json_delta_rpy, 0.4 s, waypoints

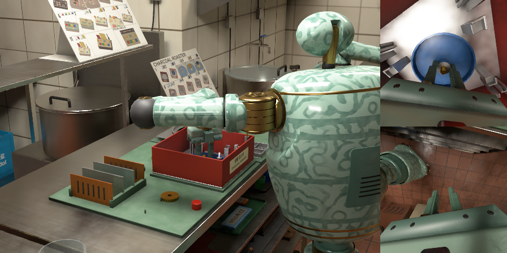R 380 -297 1037, 0 -1 -100, 87 -49 0, 25. L 400 248 899, 0 0 -100, -5 -100 0, 29. Base. Camera -1055 932 1567, 87 -38 -32, -40 -92 -1

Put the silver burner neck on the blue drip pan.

{"right": {"position": {"x": -0.1, "y": 0.1, "z": 0.0}}, "left": {"position": {"x": -0.8, "y": 0.2, "z": -0.6}, "grip": 0.49}, "base": {"forward": 0.1, "left": 0.0, "turn_left": 0.0}}
